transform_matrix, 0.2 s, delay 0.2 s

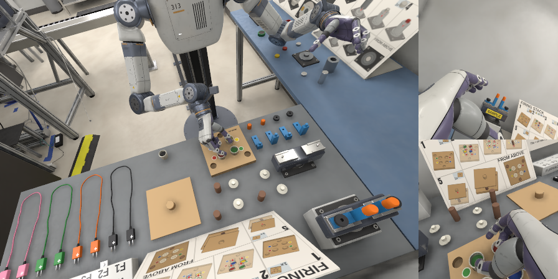R 603 -26 70, 48 56 -68, 76 -65 0, 24, tips 15 19 124, 15 74 125, 7 43 74, -10 40 65, -22 40 59. L 523 342 303, 61 -77 -19, -75 -49 -44, 96, tips 15 12 123, 21 -106 124, 4 -106 125, -13 -107 122, -28 -104 102. Base. Camera 939 -105 665, -54 4 -84, 27 95 -13
right matrix: 0.441 0.760 0.478 0.603 0.518 -0.650 0.555 -0.026 0.733 0.003 -0.681 0.070; gripper: 0.024; thumb: 0.015 0.019 0.124; index: 0.015 0.074 0.125; middle: 0.007 0.043 0.074; ring: -0.010 0.040 0.065; little: -0.022 0.040 0.059
left matrix: -0.241 -0.752 0.614 0.523 -0.409 -0.495 -0.767 0.342 0.880 -0.436 -0.188 0.303; gripper: 0.096; thumb: 0.015 0.012 0.123; index: 0.021 -0.106 0.124; middle: 0.004 -0.106 0.125; ring: -0.013 -0.107 0.122; little: -0.028 -0.104 0.102
base: 0.000 0.000 0.000

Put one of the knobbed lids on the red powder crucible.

right matrix: 0.340 0.850 0.403 0.677 0.553 -0.527 0.645 0.016 0.760 0.004 -0.649 0.069; index: 0.015 0.073 0.125; ring: -0.010 0.040 0.066; little: -0.021 0.039 0.059
left matrix: -0.241 -0.752 0.613 0.523 -0.409 -0.495 -0.767 0.342 0.880 -0.436 -0.188 0.303
